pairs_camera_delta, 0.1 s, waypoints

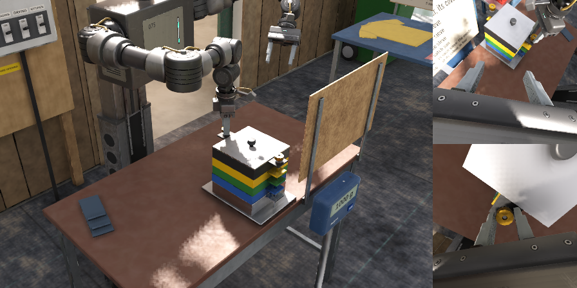R 33 -55 1572, 0 83 55, 9 55 -83, 32. L 226 -300 1635, -23 96 -17, -95 -18 26, 71. Base. Camera 1049, 1 -83 -55

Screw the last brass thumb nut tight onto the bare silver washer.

R: position x=+0 y=+0 z=-1 rotation rx=+0.0 ry=-0.1 rz=-0.1 grip=+12 | L: position x=+0 y=+0 z=-1 rotation rx=+0.0 ry=+0.1 rz=-0.1 | base forward=+0 left=+0 turn_left=+0.0
